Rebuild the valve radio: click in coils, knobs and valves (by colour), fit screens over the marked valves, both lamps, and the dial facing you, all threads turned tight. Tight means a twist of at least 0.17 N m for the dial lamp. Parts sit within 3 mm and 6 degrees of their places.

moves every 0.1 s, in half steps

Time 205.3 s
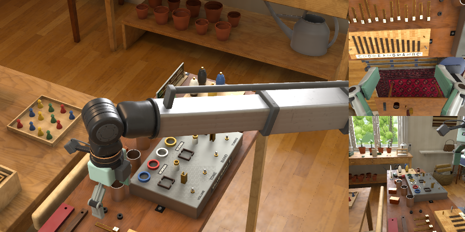C541 R467731453500600500546500589096e490681462

R500500500500500500460
R499500513500500500460
R498500530500500500460
R496508561500500500460
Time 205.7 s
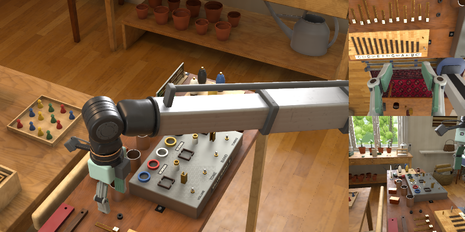C541 R467731455500600500546500589044e490681463

R494518591500502500482
R492530614500504500500
R490540629500506500500
R490544638500506500500
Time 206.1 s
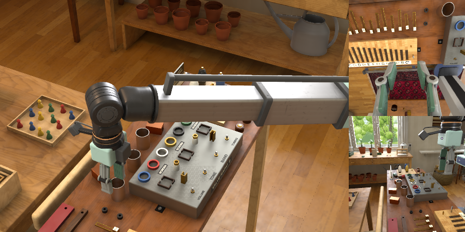C541 R466736473500600500548500588040e489684478

R491546639500508500500
R489546642500508500500
R491548639500510500500
R491548639500510500500
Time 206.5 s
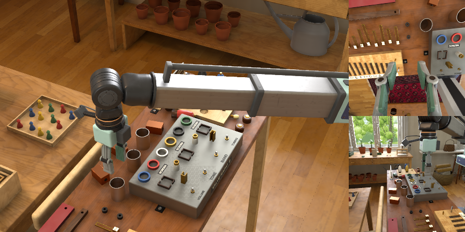C541 R464744496500600499552500585040e488691498

R491546639502512499500
R489546640502512499500
R489548640502512499500
R489548640500512500500
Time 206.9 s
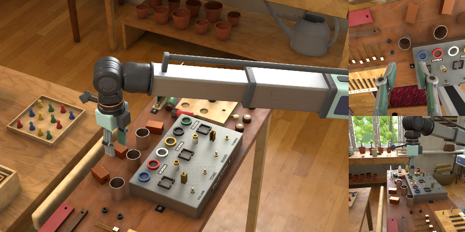C541 R462752519500600500558500582040e487698518

R491546639501512502500
R491550639501510502500
R492556635500510500500
R491570627502508499500
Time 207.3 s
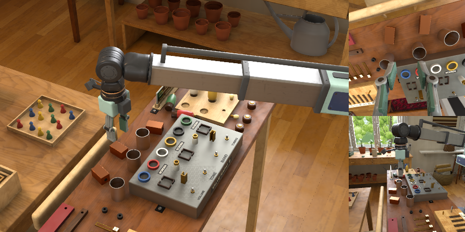C541 R461760541500600499562501578040e486705538

R492588614502508499500
R494604591502506499500
R496612568
R497604542
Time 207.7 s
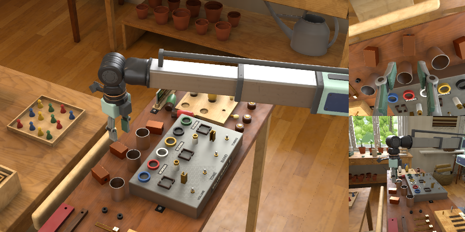C541 R460776556500600500565500576040e484719552

R498586521501502502500
R498558509
hold
R501512502500500500500
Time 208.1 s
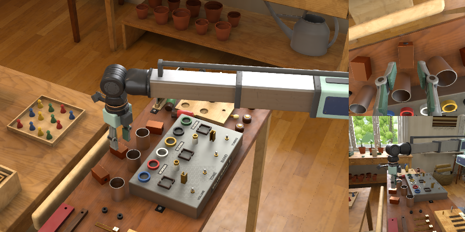C541 R459786558500600500566500576040e484729555

hold
hold
hold
R498522499
R498544499
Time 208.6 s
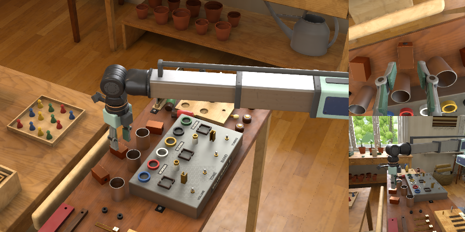C541 R459786558500600500565500576040e484730555

R498558499
R498556501
R498538501
R500526500
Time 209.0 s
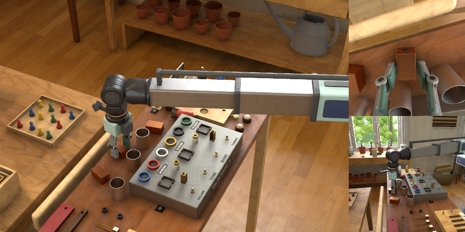C541 R459795558500600500565500576040e484737555

hold
hold
hold
R500500500500500500484
hold
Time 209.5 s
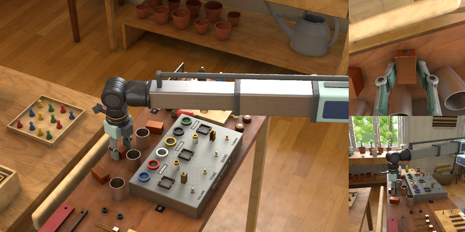C541 R459797558500600500565500576040e484739555

hold
hold
hold
hold
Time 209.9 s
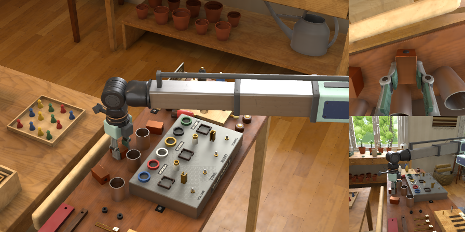C541 R459797558500600500565500576029e484739555

R500500500500500500493
R500500500500500500504
hold
hold
hold
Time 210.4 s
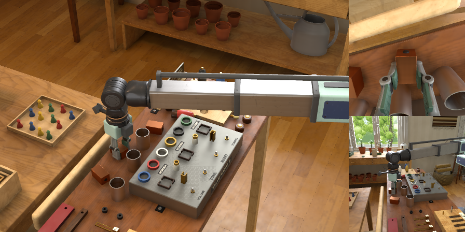C541 R459797558500600500565500576029e484739555

hold
hold
hold
R500480500
R500458500
